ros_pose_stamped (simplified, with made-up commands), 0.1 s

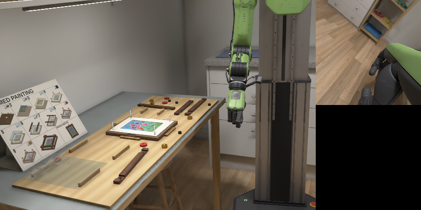R 473 -194 118, 0 0 -100, 99 -10 0, 15, tips 18 25 107, 18 68 108, 6 44 74, -10 41 66. Base. Camera 1836 -141 648, -92 -25 -30, -24 97 -7
pose: {position: {x: 0.4735, y: -0.1944, z: 0.1177}, orientation: {x: 0.743, y: 0.670, z: -0.001, w: 0.002}}
gripper: {position: 0.0152}
thumb: {thumb_x: 0.0175, thumb_y: 0.0254, thumb_z: 0.1067}
index: {index_x: 0.0176, index_y: 0.0676, index_z: 0.1079}
middle: {middle_x: 0.0061, middle_y: 0.0437, middle_z: 0.0744}
ring: {ring_x: -0.0101, ring_y: 0.0405, ring_z: 0.0659}
base: {forward: 0.0000, left: 0.0000, turn_left: 0.000}

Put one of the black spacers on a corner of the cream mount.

pose: {position: {x: 0.4736, y: -0.1948, z: 0.1176}, orientation: {x: 0.743, y: 0.669, z: -0.001, w: 0.001}}
gripper: {position: 0.0148}
thumb: {thumb_x: 0.0170, thumb_y: 0.0250, thumb_z: 0.1063}
index: {index_x: 0.0174, index_y: 0.0672, index_z: 0.1072}
middle: {middle_x: 0.0060, middle_y: 0.0437, middle_z: 0.0746}
ring: {ring_x: -0.0100, ring_y: 0.0405, ring_z: 0.0652}
base: {forward: 0.0029, left: -0.0001, turn_left: -0.042}
